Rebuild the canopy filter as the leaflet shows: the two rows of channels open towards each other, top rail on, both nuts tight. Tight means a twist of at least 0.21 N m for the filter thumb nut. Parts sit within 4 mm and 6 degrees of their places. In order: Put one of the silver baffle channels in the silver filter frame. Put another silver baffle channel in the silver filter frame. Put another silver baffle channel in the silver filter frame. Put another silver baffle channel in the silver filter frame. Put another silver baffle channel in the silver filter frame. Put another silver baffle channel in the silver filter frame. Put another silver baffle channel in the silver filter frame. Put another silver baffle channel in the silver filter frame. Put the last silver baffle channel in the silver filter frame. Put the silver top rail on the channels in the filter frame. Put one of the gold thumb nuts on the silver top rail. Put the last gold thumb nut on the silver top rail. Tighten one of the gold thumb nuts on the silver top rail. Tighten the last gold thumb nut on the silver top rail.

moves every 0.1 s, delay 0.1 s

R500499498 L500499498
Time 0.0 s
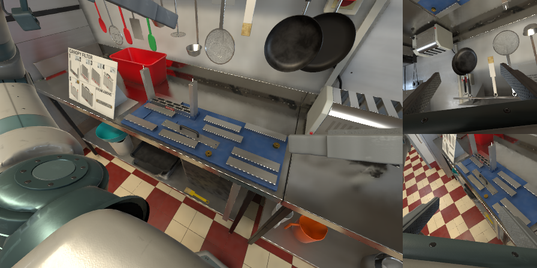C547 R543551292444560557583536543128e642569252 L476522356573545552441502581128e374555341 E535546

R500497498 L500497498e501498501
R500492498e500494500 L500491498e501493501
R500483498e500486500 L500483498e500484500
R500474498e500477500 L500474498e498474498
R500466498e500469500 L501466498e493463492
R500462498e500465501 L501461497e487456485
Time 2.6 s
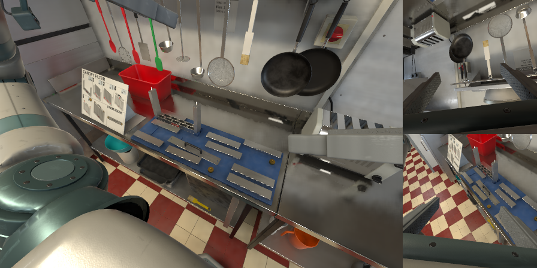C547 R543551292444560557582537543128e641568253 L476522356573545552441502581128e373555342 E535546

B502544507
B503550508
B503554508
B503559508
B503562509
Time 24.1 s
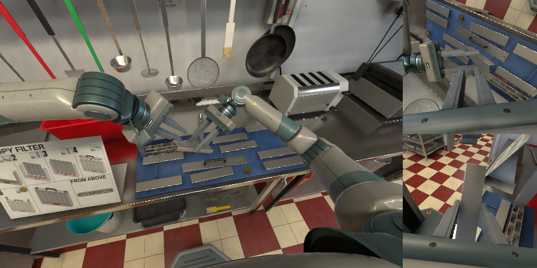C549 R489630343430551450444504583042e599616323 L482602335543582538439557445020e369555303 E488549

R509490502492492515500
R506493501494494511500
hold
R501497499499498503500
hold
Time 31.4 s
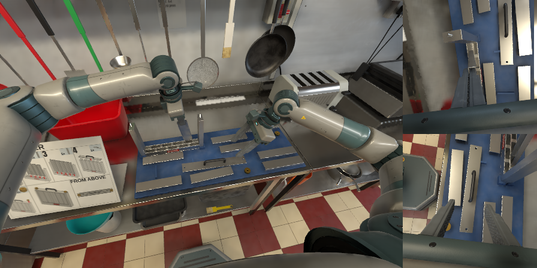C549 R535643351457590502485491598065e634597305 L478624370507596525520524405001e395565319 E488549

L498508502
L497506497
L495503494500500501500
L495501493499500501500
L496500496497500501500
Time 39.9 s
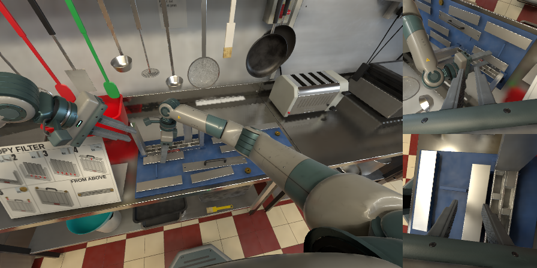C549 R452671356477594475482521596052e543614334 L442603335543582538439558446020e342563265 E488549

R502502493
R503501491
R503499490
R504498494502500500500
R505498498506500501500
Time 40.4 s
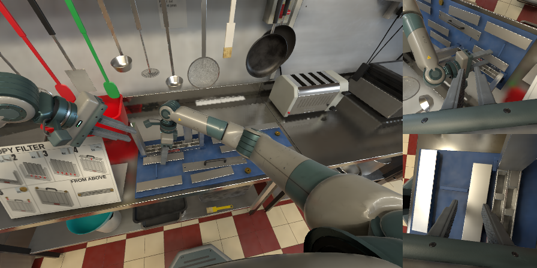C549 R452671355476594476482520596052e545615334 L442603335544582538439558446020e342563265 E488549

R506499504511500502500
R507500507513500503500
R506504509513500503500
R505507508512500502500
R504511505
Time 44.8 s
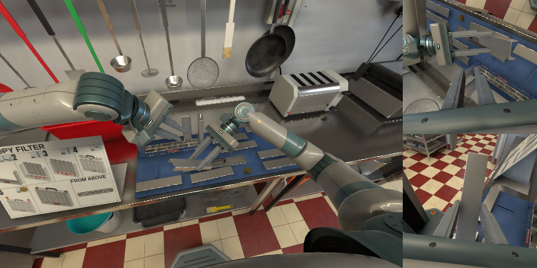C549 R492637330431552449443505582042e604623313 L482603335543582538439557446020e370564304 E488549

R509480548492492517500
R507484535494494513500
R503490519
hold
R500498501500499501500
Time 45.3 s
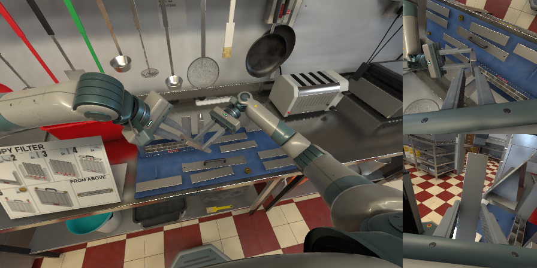C549 R495631346429533438435500576042e595622320 L482603335543582538439557446020e370564303 E488549

hold
R500499499
hold
hold
hold
L499499498
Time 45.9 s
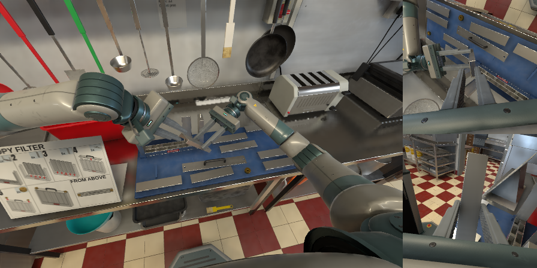C549 R495631346429532438434500575042e594622321 L482603335543582538439558446020e370564303 E488549

R499499499 L498499497
hold
hold
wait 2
L501501500
L502503501
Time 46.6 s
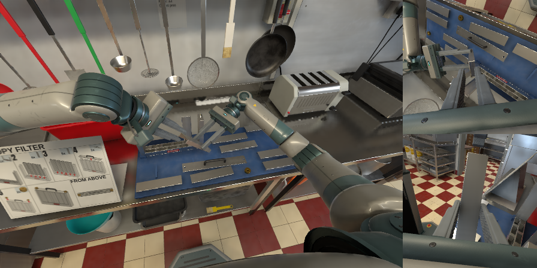C549 R495631346429532438434500575042e593622321 L482603335543582538439558446020e370564303 E488549

L504508503
L506512506500500501500
L509517508
L511519509
L511520508
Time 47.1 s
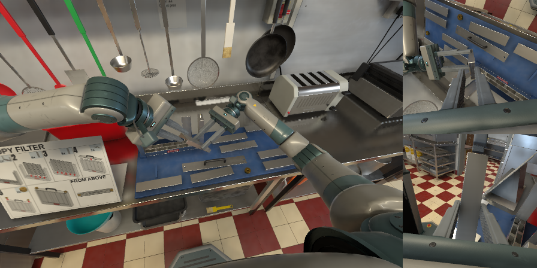C549 R495631346429533438434500575042e593622321 L483606337543582537438557446020e372566304 E488549

L510518507
L506512505
L503506502
hold
L500500499500500500480
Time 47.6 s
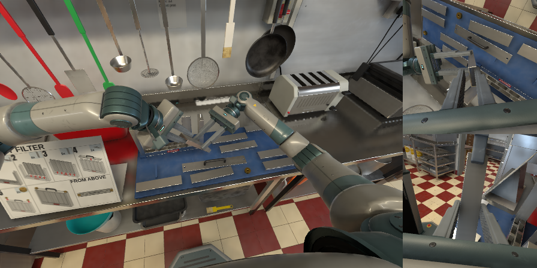C549 R494631346429532438434500575042e593622321 L487612340543582538438557446020e375571306 E488549

hold
hold
hold
R500499498500500500523
hold
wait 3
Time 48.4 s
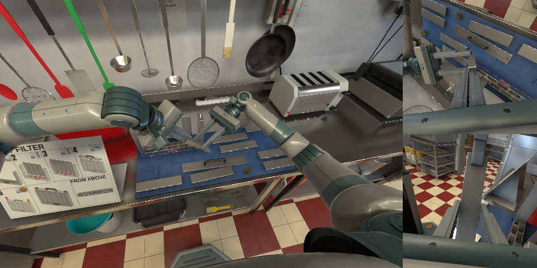C549 R495631346429532438434500575042e594622321 L487613340543582537438557446001e375571306 E488549

hold
R499499499
L500499498
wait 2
R501499499
R505497503
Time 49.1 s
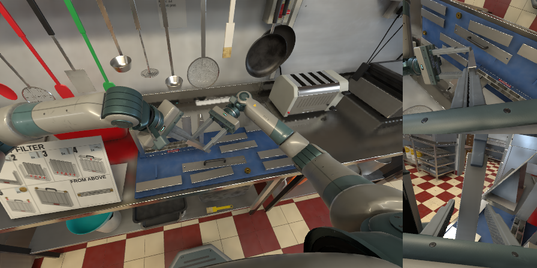C549 R494631346429532438434500575065e593622321 L487613340543582537438557446001e375571306 E488549

R510495508
R519493516501501499500 L499499499499498499500
R528494524502502496490 L497500500498494499500
R534504531504506491500 L494501501496489500500
R537514535507509487500 L491502503494484500500
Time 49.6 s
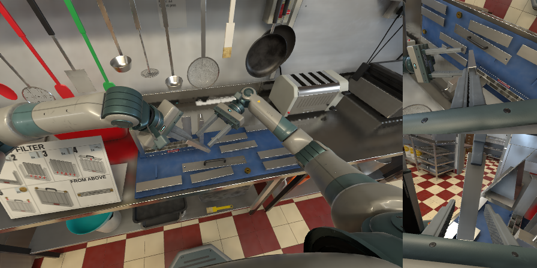C549 R501630352429534439435501576055e595619322 L486613340542583538440556443001e375571306 E488549

R538524536509512483500 L489503504492480500500
R538529536510513481500 L487504506491477500500
R539531537510514480500 L486505507491476500500
R539531537510514480500 L485505508491476500500
R539531537510514479500 L484505509491475500500
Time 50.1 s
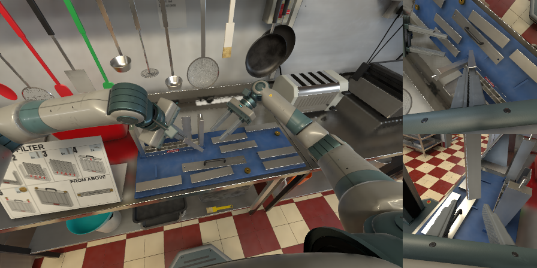C549 R515640366431557455449505586055e604612323 L482615342531587538459548423001e378571308 E488549

R540531538511514479500 L483505510491475500500
R540531538511514479500 L483505511491475500500
R541530538511514479500 L482506512490476500500
R540529536510513480500 L481506513490476500500
R538527535510513481500e503494502 L480507514491476500500
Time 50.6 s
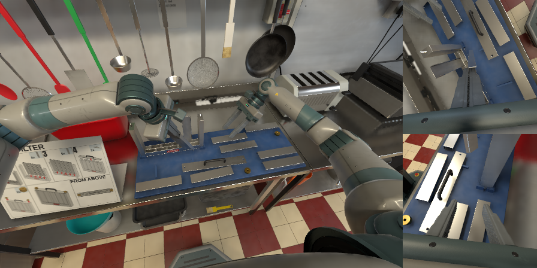C549 R531652382443579477467504594055e610606323 L475618347518592534488537408001e381572310 E488549

R531522528508511484500 L480507514491476500500
R523516521507508488500 L480506514492477501500
R514509512504505492500 L483505511493482500500
L487503508495487500500
L492501504497492500500
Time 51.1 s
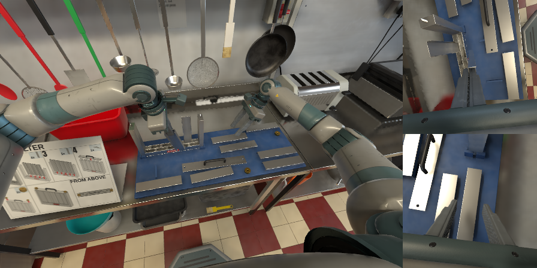C549 R542660391456589490479500598055e612604323 L468620353509596527516525405001e382572311 E488549

hold
L498499500
hold
hold
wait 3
R499498498
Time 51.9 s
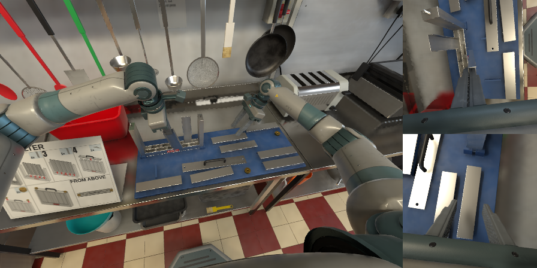C549 R542660392457590491480500598055e612604323 L467621354507596525521524405001e383572311 E488549

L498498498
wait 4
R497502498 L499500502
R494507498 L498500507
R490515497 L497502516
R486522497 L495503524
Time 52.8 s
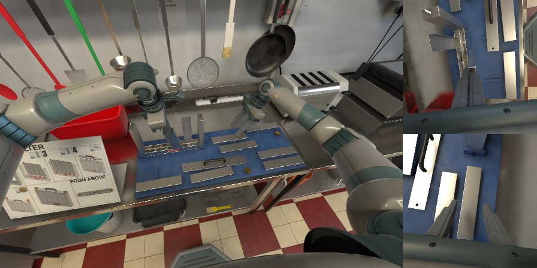C549 R541661392457590491480500598055e612604323 L466621355507596526521524405001e383572311 E488549

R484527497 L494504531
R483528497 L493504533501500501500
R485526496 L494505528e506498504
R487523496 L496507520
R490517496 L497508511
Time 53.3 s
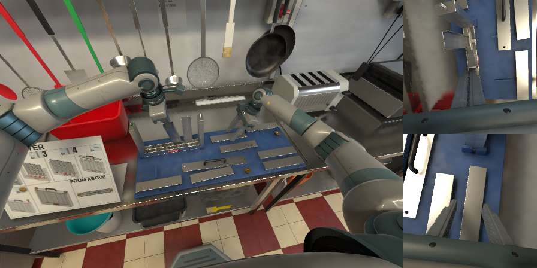C549 R536671391457590491480500598055e607609323 L465623366507597525520524405001e385572312 E488549

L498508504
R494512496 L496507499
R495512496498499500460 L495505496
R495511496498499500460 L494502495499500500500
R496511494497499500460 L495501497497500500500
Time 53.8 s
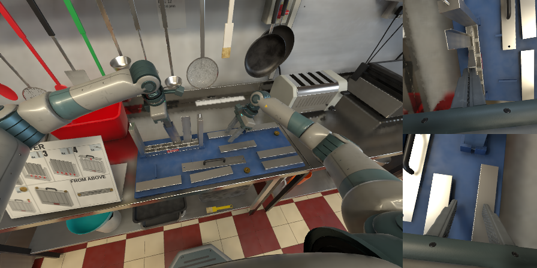C549 R534673393457590494481497598043e606610323 L463626369506596526520524405001e384573313 E488549

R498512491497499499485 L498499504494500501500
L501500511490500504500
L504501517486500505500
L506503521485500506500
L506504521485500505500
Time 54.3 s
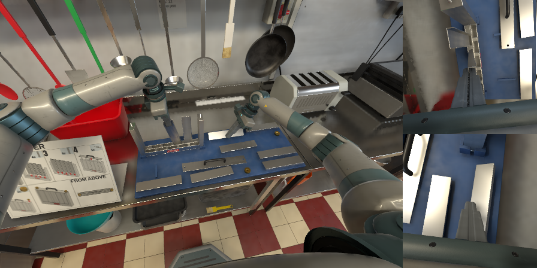C549 R534673392457590493480498598000e606610324 L464626372505598519520517404001e388572315 E488549

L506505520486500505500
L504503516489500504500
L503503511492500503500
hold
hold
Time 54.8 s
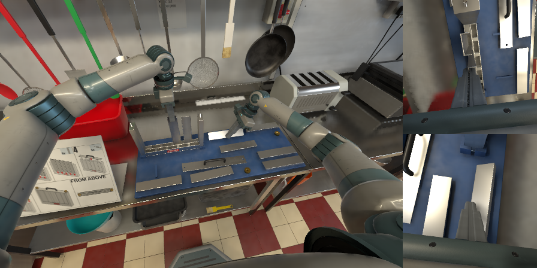C549 R534673392457590492480499598000e606610323 L466628379500600502519502402001e402569322 E488549

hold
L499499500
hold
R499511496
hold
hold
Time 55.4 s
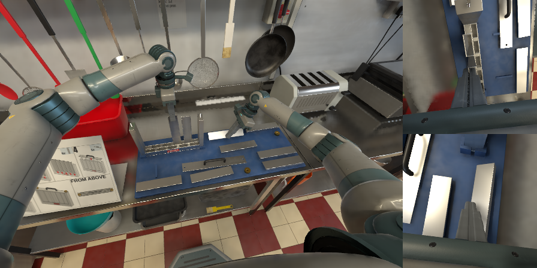C549 R534673392457590492480499598000e606610324 L466628380499600500519500402001e404569323 E488549

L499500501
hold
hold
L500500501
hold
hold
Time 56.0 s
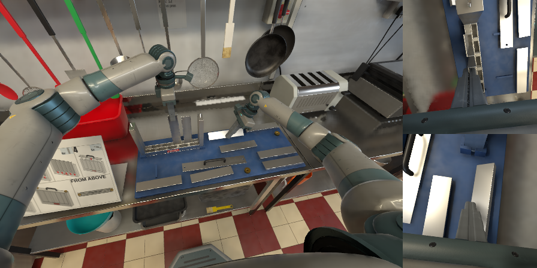C549 R534673392457590492480499598000e606610324 L466628380499600500519500402001e405569323 E488549

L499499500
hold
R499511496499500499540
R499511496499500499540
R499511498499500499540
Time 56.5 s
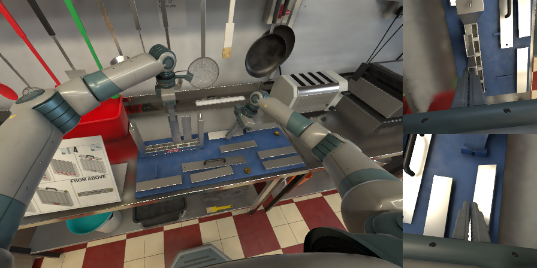C549 R534672392457590492480499598021e606610324 L466628381499600500519500402001e405569323 E488549

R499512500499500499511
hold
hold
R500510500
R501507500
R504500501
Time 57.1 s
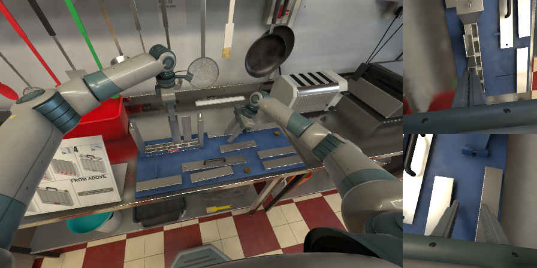C549 R534673391457590492479499598046e606610324 L466628381499600500519500402001e405569323 E488549

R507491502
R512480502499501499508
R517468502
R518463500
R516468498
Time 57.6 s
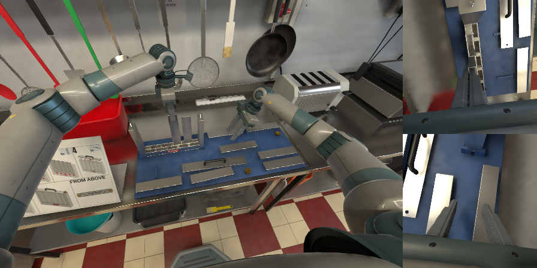C550 R537667391457590491480500598054e609607322 L466628379499600499519499402001e405569321 E488549

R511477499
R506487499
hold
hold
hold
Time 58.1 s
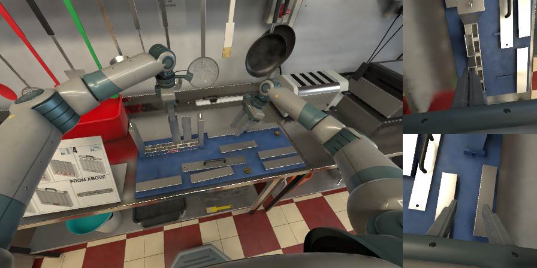C549 R541660391457590491480500598054e612603322 L466628380499600499519500402001e404569322 E488549

hold
R497499503
R494499508500500501500
R490499517500501501500
R487499523500502501500
R487499523500502501500
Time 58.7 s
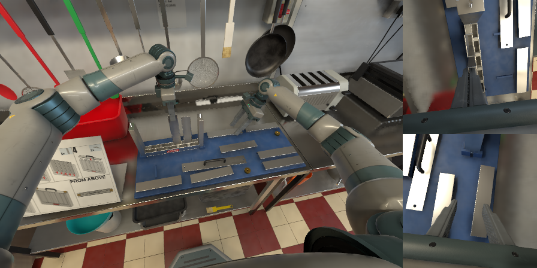C549 R540660394457590491480500598054e610603324 L466628380499600500519500402001e404569322 E488549

R489500518
R493499511
hold
hold
hold
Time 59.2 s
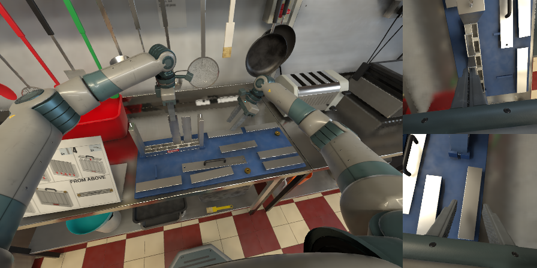C549 R537660401456589492482500598054e604602329 L466628380499600499519500402001e405569322 E488549

hold
R496503499
R494508498
R489517498
R485524497
R483528497
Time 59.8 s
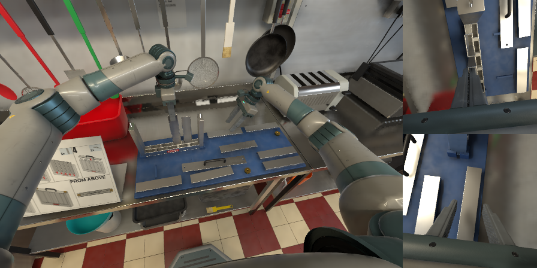C549 R535662401456589492482500598054e602603329 L466628380499600500519500402001e405569322 E488549

R483529497
R485526497
R488522497
R491515497
hold
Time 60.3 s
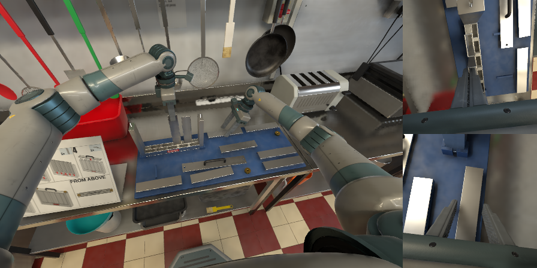C549 R530673400456589492482500598054e597608329 L466628380499600499519500402001e405569322 E488549

hold
hold
R499499499500500500460
R499499499500500500460
R499499499500500500460
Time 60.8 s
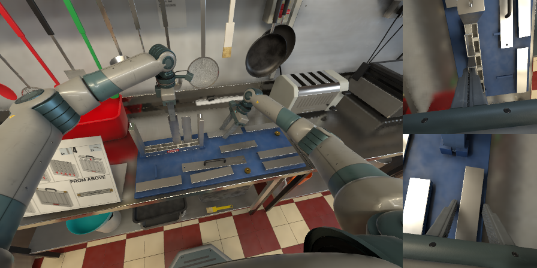C549 R528676400456589492482500598042e596609329 L466628380499600500519500402001e405569322 E488549

R499499499500500500490
R499499499500500500490
R499499498500500500490
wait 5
L499501499
L499504499
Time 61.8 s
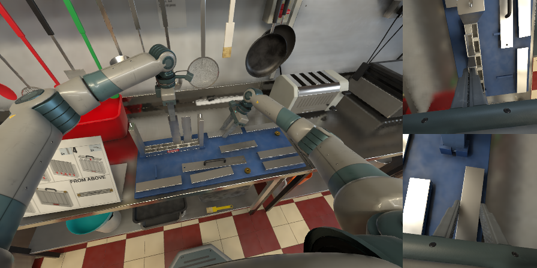C549 R528676400456589492482500598042e596609329 L466628380499600500519500402001e405569322 E488549

L499509499
R499498499 L500512498500500500514
R499497499 L499510498500500500508
R499494499
R500483498e499498502 L499497499
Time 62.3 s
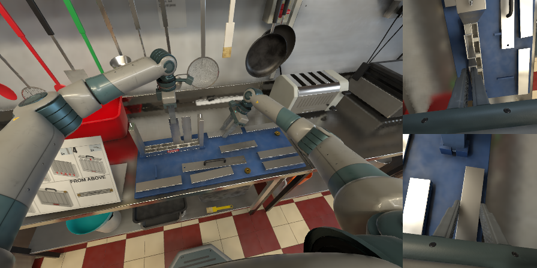C549 R528676400456589492482500598042e596609329 L466632380499600499519499402008e405571321 E488549

R500471495500500501500 L499489498501500500500
R501461486499498503500 L500477496502501500500
R502456474498497505500 L501468493503503499512
R503457457496495509500 L503466486505508498500
R504462442494493511500 L505469480507512497500e480486494
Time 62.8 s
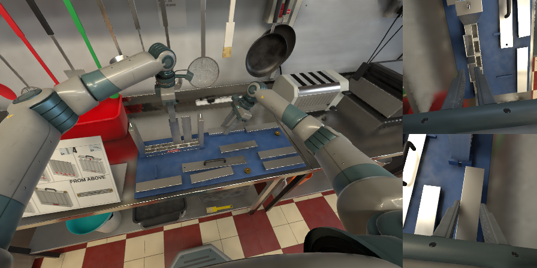C549 R529664395453588490480500598042e600607327 L467626379500600501518501402020e404568321 E488549

R501465434493492514500 L507475473509517496500e475492491
R497468432492491516500 L508480469511520496500
R491469437491490518500 L509484466512522495500
R483470443490489519500 L509485465513522495500
R474470451490488520500 L510485465513522495500
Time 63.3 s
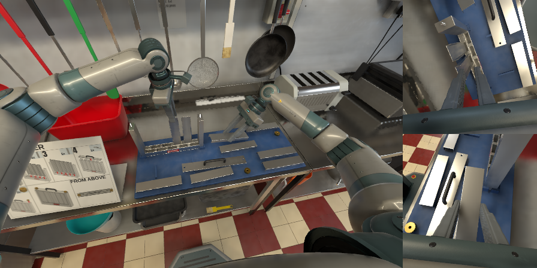C549 R528651372439576477470504595042e615609317 L470617369506599515494515401020e394565318 E488549

R467471459490488520500 L510485464513522495500
R460471465490488521500 L511485464513523495500
R456471469489488521500 L511485464512523495500
R454471471489488522500 L511484463512523495500
R453471473489488522500 L511484463512523495500
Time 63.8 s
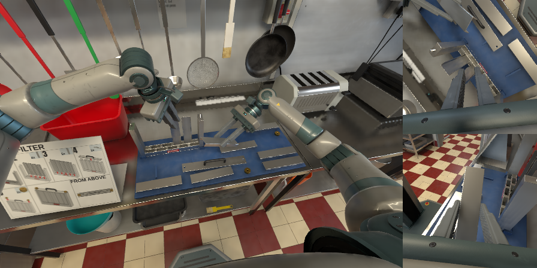C549 R515641357427552457453506588042e612614315 L474612356519594529467534412020e383567312 E488549

R454471474490488522500 L511484463513523495500
R455471474490488521500 L511484463513523495500
R459473476491489520500 L511485463513522495500
R464477478492490517500 L510485464512521495500
R474483484494493512500 L509488471510517496500
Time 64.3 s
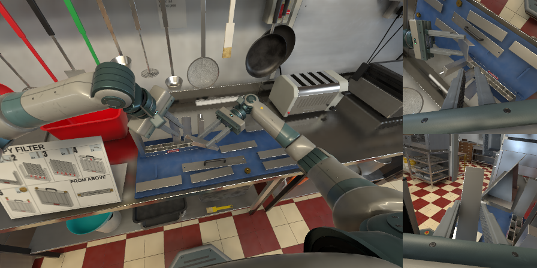C549 R498630348424524440438502579042e598623317 L479606342535586537445551433020e375568306 E488549

R484489490496496508500 L507491478507513497500
L505494487
hold
hold
L500499498
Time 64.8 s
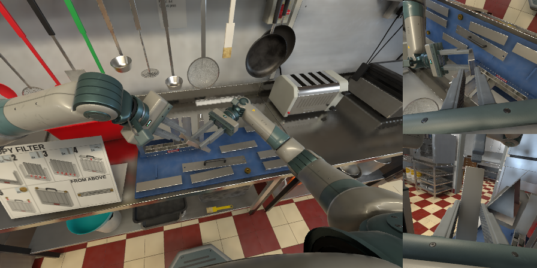C549 R492627345425514435434500575042e590626318 L481603335543582538439557446020e371569303 E488549

hold
hold
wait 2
L501499497
hold
hold
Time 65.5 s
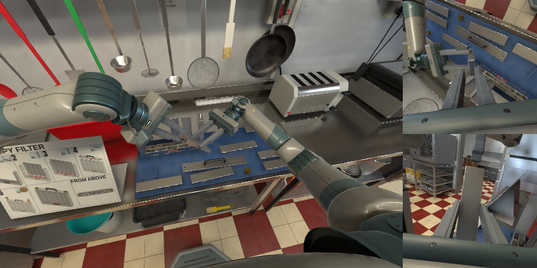C549 R492627345425514435434500575042e590626318 L481603335543582538439557446020e371569303 E488549

R501499498
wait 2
R500499499
L500500499
L501501500
L502504501
L505508503
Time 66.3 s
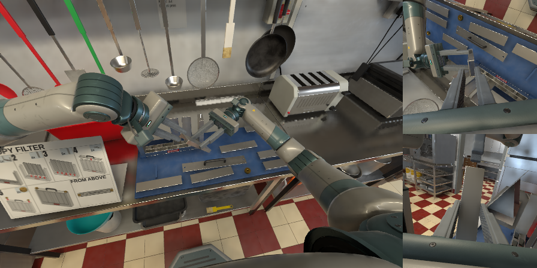C549 R493627345425514435434500575042e591626318 L481603335543582538439557446020e371569303 E488549

L508512505
L510516507500501500500
L511519508
L511520508
L510518507
